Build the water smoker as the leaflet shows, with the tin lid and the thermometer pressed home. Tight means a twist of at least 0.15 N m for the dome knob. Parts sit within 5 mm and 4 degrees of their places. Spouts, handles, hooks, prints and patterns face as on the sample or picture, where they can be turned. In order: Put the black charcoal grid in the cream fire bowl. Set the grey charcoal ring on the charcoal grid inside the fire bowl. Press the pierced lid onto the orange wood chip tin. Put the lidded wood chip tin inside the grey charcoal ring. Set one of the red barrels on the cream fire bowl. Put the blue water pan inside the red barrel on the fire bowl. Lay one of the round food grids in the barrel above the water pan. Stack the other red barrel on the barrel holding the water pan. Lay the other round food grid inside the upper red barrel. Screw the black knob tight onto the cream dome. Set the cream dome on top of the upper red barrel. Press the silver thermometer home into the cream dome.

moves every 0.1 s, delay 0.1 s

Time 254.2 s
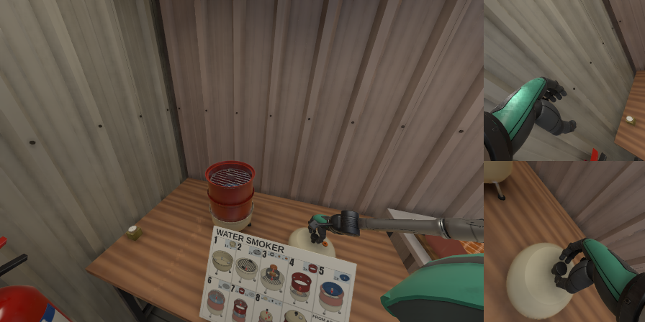C528 R582647362501600500494500600035t515522624i524572625m506573625r490540566l478539559e616544283 L376518322479592532549538421058t515490624i521417625m504417626r487416622l473414609e381545231 E477526

hold
hold
R501501500499500500500
hold
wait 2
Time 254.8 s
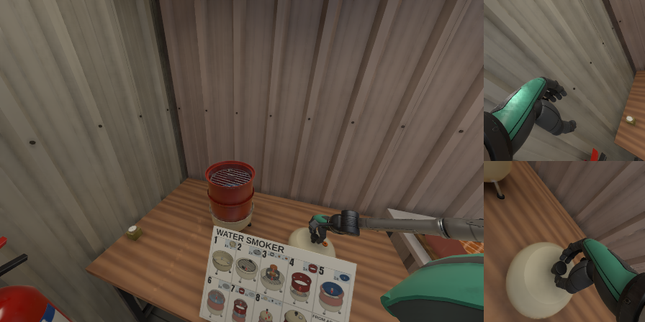C528 R583648362501600499494501600035t515522624i523572625m506573625r490540566l478539559e616544283 L376518322479592532549538421058t515490624i521417625m504417626r487416622l473414609e381545231 E477526

R498500498
R497500497500501500500t500506500i500497500m500498500r500500499
R498500497500508500500t500501500i500498500m500499500
R500500499500517500500t500503500i500496500m500496500
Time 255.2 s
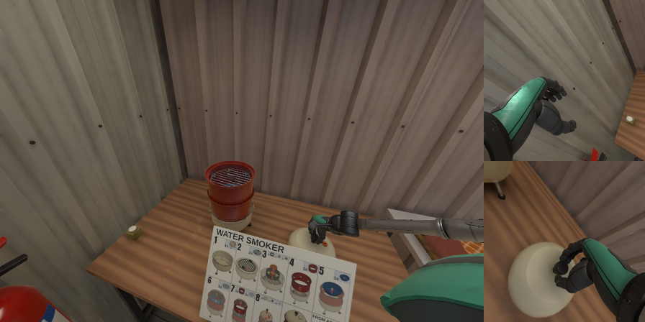C528 R582648362501600499496501600032t515525624i523570625m506572625r490540566l478539559e616544283 L376518322479592532549538421058t515490624i521417625m504417626r487416622l473414609e381545231 E477526

R500500500500532500500t500503500i500496500
R499500500500546500500i500495500m500496500
R500500500500552499500i500501500m500496501r500500501e483513524
R500500499499553499500t500499500i500499499m500499500
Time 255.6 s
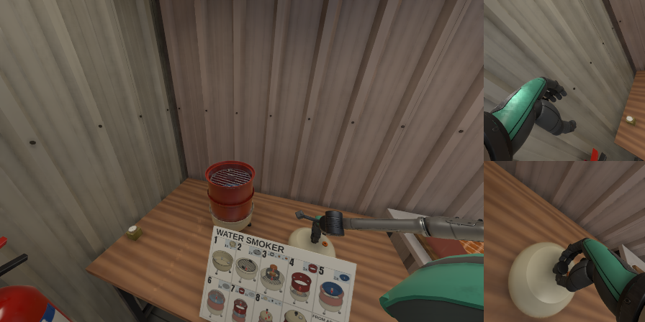C528 R582648362500600499547501588026t515526624i524568626m506568625r490540566l478539559e613546287 L376518322478592532549538422058t515490624i521417625m504417626r487416622l473414609e381545231 E477526

R500500500499554499500t501510498i499493499m500497499r500500499l501500499
R499500500499554499500t503521494i499488497m500493496r500500497l501501498
R499500500499553500500t504528490i498486496m500490495l501501497
R499500500499553500500r500500497e468513525
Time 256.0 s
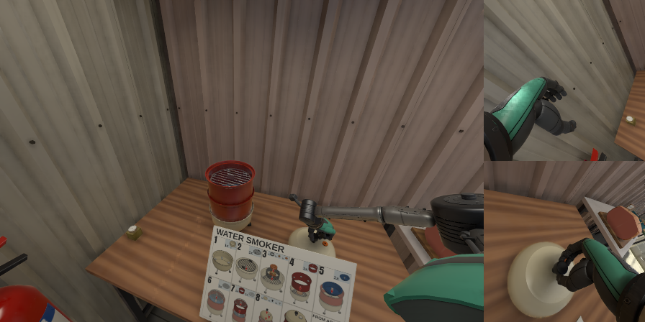C528 R582648362500600500598500518022t513528624i524566625m506564624r490540564l479540557e601554300 L376518322478592532549538422058t515490624i521417625m504417626r487416622l473414609e381544231 E477526

R500500500498554500500t505527491i498485496m499490497r500500497l500500498
R500500501498554500500r500500497l500500498
R500500500499553500500t506525491r500500497l500500498
R500500500499551500500t505518495i498490497m500494498
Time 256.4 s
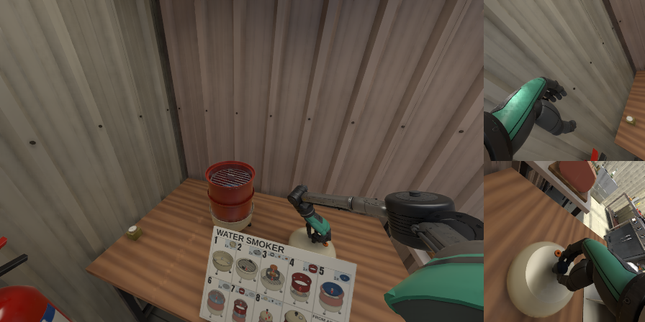C528 R582648363501600499587499450021t512529624i524566626m506564624r490540561l479540555e590559307 L376518322479592531549538421058t515490624i521417625m504417626r487416622l473414609e381545231 E477526

R500500500499540500500t501506499i499496499m500498499r500500501l500500501
R500500500500526500500t499500500i500501500m500501500
R501500499500506500500t499499500i500501500m500502500
R501500499500487501500t500499500i500502500m500503500
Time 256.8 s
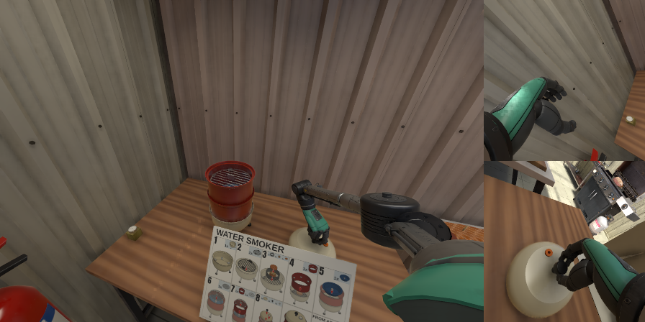C528 R582648363501600499551499414024t512527624i524567626m506565624r490540561l479540555e580563311 L376518322478592531549538421058t515490624i521417625m504417626r487416622l473414609e381545231 E477526

R501500500501468500500t500498500i500503500m500503500
R501500500501454500500t500494499i500505499m500506500r500500501l500500501
R500499499501448500500t502492500i500506500m500507501r500500502l500500502
R500499500501447500500t502494500i499504500m501506501r500500503
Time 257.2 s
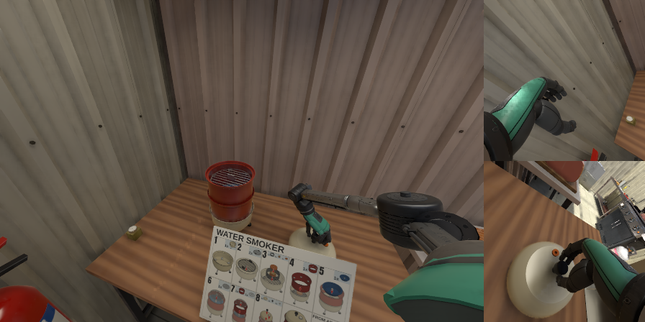C528 R582648362501600499587499451033t512523624i524571625m506570624r491540562l478540556e587560308 L375518322479592531549538421058t515490624i521417625m504417626r487416622l473414609e381545231 E477526

R500500500501447500500t502498500l500500502
R500500500500448501500t501500500r500500502l500500502
R500500499500448501500
R500500500501447500500r500500501
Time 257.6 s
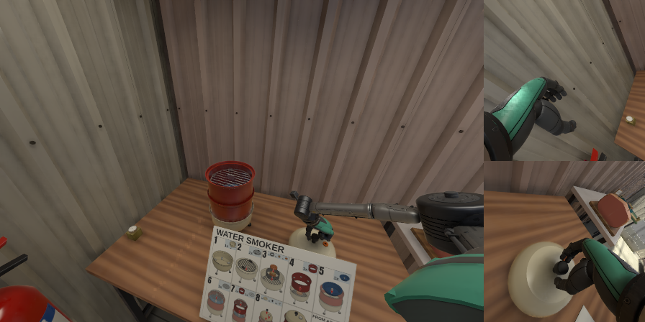C528 R582648362500600499596500528040t515519624i523574625m507574625r491540565l478540558e600554301 L376518322479592532549538421058t515490624i521417625m504417626r487416622l473414609e381545231 E477526

R500500500501447500500l501499501
R500499500501448501500t500503500i500498500m500498500
R500499500501448501500t501506499i500496499m500497499
R501500500500449501500t500502500i500498500m500498500
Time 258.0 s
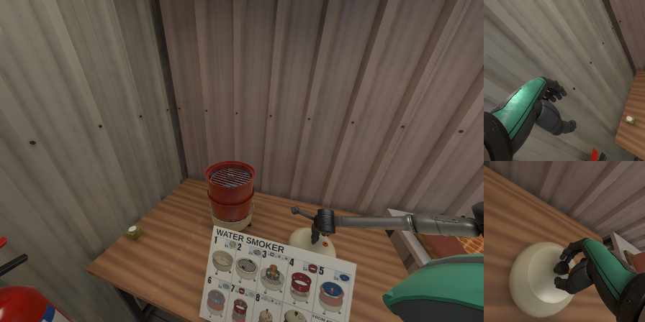C528 R581648362501600499547501588038t515520624i523573625m507573625r491540566l479539559e611548290 L376518322479592532549538421058t515490624i521417625m504417626r487416622l473414609e381545231 E477526

R501500500500459501500t501506499i500497499m500497499
R502499501501473501500t501514497i499493499m499493498r500500498l500500498
R502499501501486501500t500498500i500501500m500501500r499500500l499500500
R500499501t499494501l500500501
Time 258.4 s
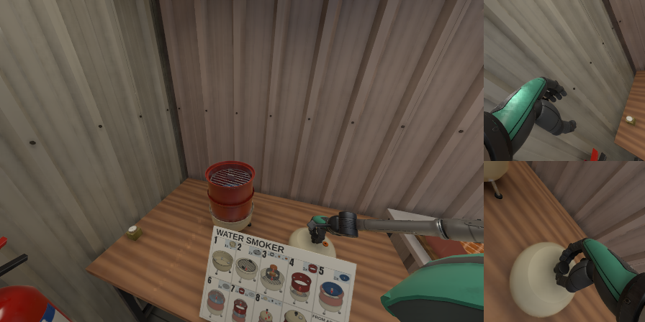C528 R582648361501600499495501600025t516529623i523568625m506569624r491540565l479539559e616544283 L376518322479592532549538421058t515490624i521417625m504417626r487416622l473414609e381545231 E477526

Rt499492502i501504501m500504502l500500501
Rt500497501m500501501
R501500500500502500500t500502500i500498500m500498500
R501500500500508500500t500506500i500494500m500494500
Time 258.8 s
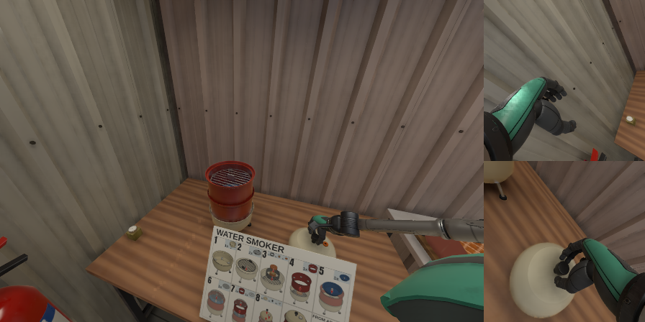C528 R582648362500600499494501600036t515521624i524573626m506572626r490540566l478539560e616544283 L376518322479592532549538422058t515490624i521417625m504417626r487416622l473414609e381545231 E477526

R500500500500516500500
R499500501500529500500t500504500i500495500m500495500
R499500500499541500500t500501500i500499500m500499500
R500499500499547499500t501510498i499495499m500494498r500501499l500500499
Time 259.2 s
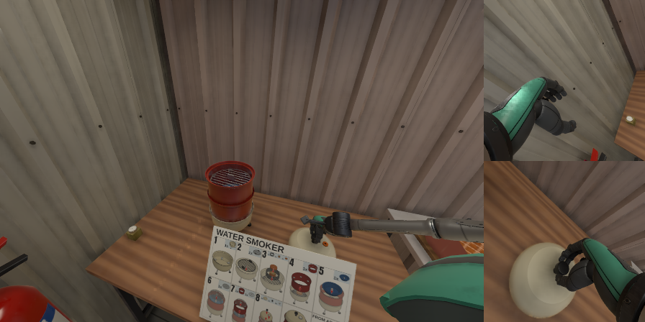C528 R582648362500600499526501597026t515526625i524567626m506568626r490540566l478539560e615545285 L376518322478592532549538422058t515490624i521417625m504417626r487416622l473414609e381545231 E477526

R500500499499548499500t503521493i498491497m500490495r500500497l501500497e482512524
R500500499500547499500t503526491i498487496m499486494
R500500500499547499500t503523492i498488496m499488495r500500497l501501497
R500499499499548500500t502524492i498487496m499486495r500500497l501501497
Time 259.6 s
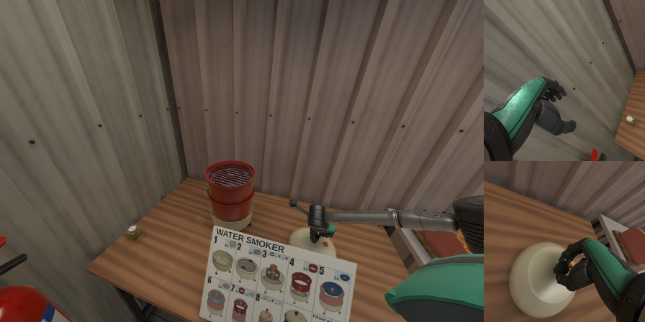C528 R582648362500600500582500557022t515529624i524566625m506567625r490540563l479539557e608550294 L376518322478592531549538421058t515490624i521417625m504417626r487416622l473414609e381544231 E477526

R500499499499547500500m500487495
R499499500499547499500t502523492r500501497l500500498e472511521
R499499500498547500500t502521493i499489497m500489496r500501497l500500498
R499499500499547500500t502519494i499490497l500500498
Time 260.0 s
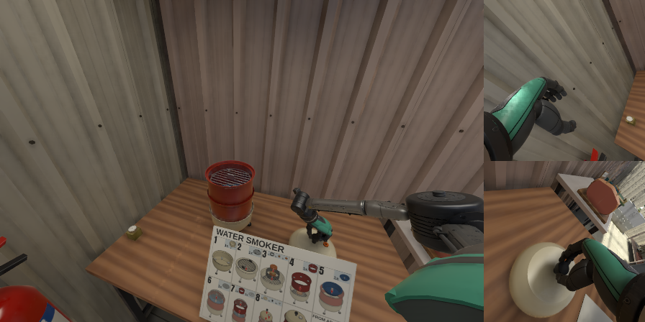C528 R582648362500600500599500488022t515529624i523566625m506566625r490540560l479540554e597556303 L376518322478592532549538421058t515490624i521417625m504417626r487416622l473414609e381544231 E477526

R500499500499547500500t502517495i499491498m500490497r500501498l500501498
R500499500499546500500t502516495m500491497r500501498
R499499500499545500500t501512497i499494499m500493498r500501499
R499499500499537500500t500504499i499498499m500497499r500500501
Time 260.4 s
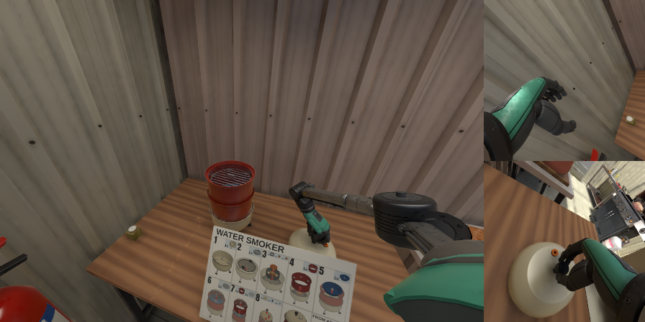C528 R582648363500600499568499427023t515528624i524566626m507567626r490541557l478541552e585561309 L376518322478592531549538421058t515490624i521417625m504417626r487416622l473414609e381544231 E477526

R500499500500525500500t500499500i500500499m499500500r500499501l500499501
R501500500500506500500t500499500i500501500m500501500
R501500500500488500500t500498500i500502500m500502499
R501499500501470500500t500498500i500502500m500502499
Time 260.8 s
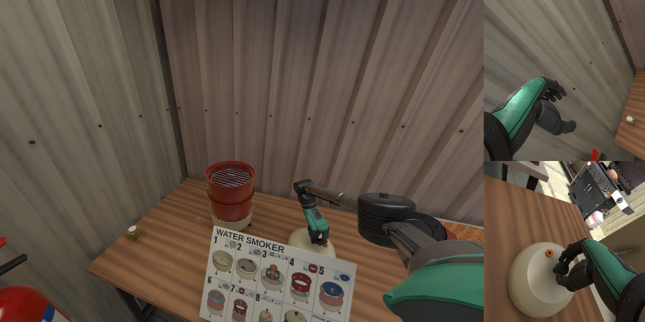C528 R582648363500600499548499412026t515526624i524567625m506568626r490541558l478540552e578564311 L376518322478592532549538422058t515490624i521417625m504417626r487416622l473414609e381544231 E477526

R501499500501458500500t500494500i500505500m500506500r500500501l501500501
R501500499501454500500t500493500i500506500m500506500r500500504
R501500499501453500500m500504500r500499504l501499505
R500500500501453500500r500498503
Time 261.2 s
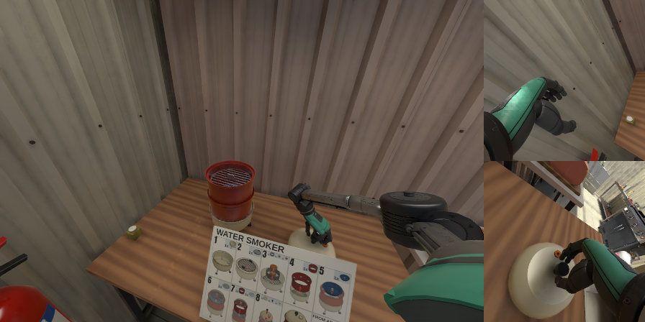C528 R582648362500600499589499455038t515520624i524573625m506574625r490540560l479540554e588560308 L376518322479592531549538421058t515490624i521417625m504417626r487416622l473414609e381544231 E477526

R500500500501453500500r500500502
R500500499501453500500r500500502l500500502
R500499499501454500500r500500502l500500502
R500499500501454500500r500500502
